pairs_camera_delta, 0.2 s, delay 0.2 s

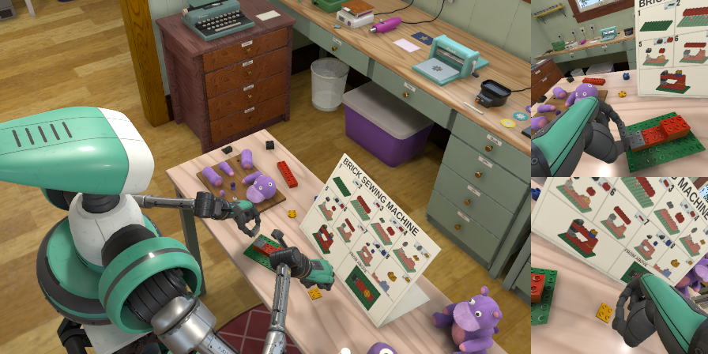R 145 310 1412, 2 72 69, 93 -26 25, 0, tips 17 40 106, 19 51 108, 6 44 68, -10 41 60, -22 40 55. L -37 162 1530, 37 77 52, -50 64 -59, 13, tips 15 -28 124, 16 -68 125, 7 -45 62, -10 -42 56, -22 -41 51. Base. Camera 1254, -1 -72 -69

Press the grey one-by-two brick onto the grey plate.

R: position x=+0 y=+0 z=+0 thumb thumb_x=+1 thumb_y=+2 thumb_z=+0 index index_x=+0 index_y=-2 index_z=-1 middle middle_x=+0 middle_y=+0 middle_z=+0 ring ring_x=+0 ring_y=+0 ring_z=+0 little little_x=+0 little_y=+0 little_z=+0 | L: position x=+10 y=+12 z=+0 rotation rx=+0.0 ry=+2.5 rz=+1.8 grip=-13 thumb thumb_x=+6 thumb_y=-40 thumb_z=-19 index index_x=+7 index_y=+42 index_z=-22 middle middle_x=+0 middle_y=+0 middle_z=+0 ring ring_x=+0 ring_y=+0 ring_z=+0 little little_x=+0 little_y=+0 little_z=+1 | base forward=+0 left=+0 turn_left=+0.0
